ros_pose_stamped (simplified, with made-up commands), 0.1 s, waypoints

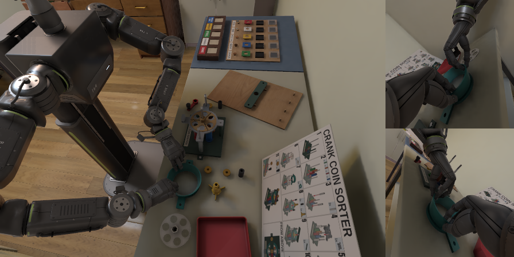R 436 -317 858, 23 25 -94, 63 70 34, 2, tips 12 31 104, 20 45 105, 1 46 106, -9 36 47, -18 35 43. L 437 -228 857, 23 -25 -94, -63 70 -34, 2, tips 13 -30 104, 20 -44 106, 4 -46 105, -8 -36 47, -18 -35 42. Base. Camera 629 -543 1556, -19 57 -80, 98 19 -10
right_pose: {position: {x: 0.4359, y: -0.3173, z: 0.8576}, orientation: {x: 0.352, y: 0.920, z: 0.160, w: 0.063}}
right_gripper: {position: 0.0024}
right_thumb: {thumb_x: 0.0116, thumb_y: 0.0307, thumb_z: 0.1041}
right_index: {index_x: 0.0200, index_y: 0.0452, index_z: 0.1049}
right_middle: {middle_x: 0.0011, middle_y: 0.0462, middle_z: 0.1055}
right_ring: {ring_x: -0.0089, ring_y: 0.0358, ring_z: 0.0468}
right_little: {little_x: -0.0182, little_y: 0.0347, little_z: 0.0430}
left_pose: {position: {x: 0.4369, y: -0.2284, z: 0.8569}, orientation: {x: -0.355, y: 0.919, z: -0.160, w: 0.064}}
left_gripper: {position: 0.0020}
left_thumb: {thumb_x: 0.0125, thumb_y: -0.0301, thumb_z: 0.1045}
left_index: {index_x: 0.0205, index_y: -0.0436, index_z: 0.1060}
left_middle: {middle_x: 0.0037, middle_y: -0.0458, middle_z: 0.1050}
left_ring: {ring_x: -0.0081, ring_y: -0.0356, ring_z: 0.0468}
left_little: {little_x: -0.0183, little_y: -0.0350, little_z: 0.0424}
base: {forward: 0.0000, left: 0.0000, turn_left: 0.000}

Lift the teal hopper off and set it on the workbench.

right_pose: {position: {x: 0.4367, y: -0.3121, z: 0.8985}, orientation: {x: 0.357, y: 0.918, z: 0.160, w: 0.059}}
right_gripper: {position: 0.0348}
right_thumb: {thumb_x: 0.0125, thumb_y: 0.0136, thumb_z: 0.1051}
right_index: {index_x: 0.0198, index_y: 0.0646, index_z: 0.1059}
right_middle: {middle_x: 0.0017, middle_y: 0.0645, middle_z: 0.1055}
right_ring: {ring_x: -0.0089, ring_y: 0.0347, ring_z: 0.0510}
right_little: {little_x: -0.0182, little_y: 0.0337, little_z: 0.0460}
left_pose: {position: {x: 0.4373, y: -0.2197, z: 0.8908}, orientation: {x: -0.356, y: 0.919, z: -0.158, w: 0.061}}
left_gripper: {position: 0.0350}
left_thumb: {thumb_x: 0.0124, thumb_y: -0.0130, thumb_z: 0.1046}
left_index: {index_x: 0.0210, index_y: -0.0638, index_z: 0.1056}
left_middle: {middle_x: 0.0047, middle_y: -0.0641, middle_z: 0.1050}
left_ring: {ring_x: -0.0080, ring_y: -0.0343, ring_z: 0.0520}
left_little: {little_x: -0.0183, little_y: -0.0341, little_z: 0.0456}
base: {forward: -0.0002, left: 0.0002, turn_left: 0.000}
